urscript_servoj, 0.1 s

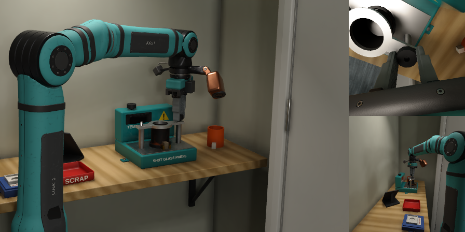R joints 16 -2 99 0 84 78, 611 -155 132, -1 1 -100, 100 -6 -1, 29. Camera -1045 -707 573, 92 31 -25, 33 -94 2
servoj([0.2777, -0.0405, 1.7258, 0.0053, 1.4626, 1.3561])
rq_move(189)

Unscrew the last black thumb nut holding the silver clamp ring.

servoj([0.2769, -0.0441, 1.7298, 0.0010, 1.4522, 0.7468])
rq_move(215)
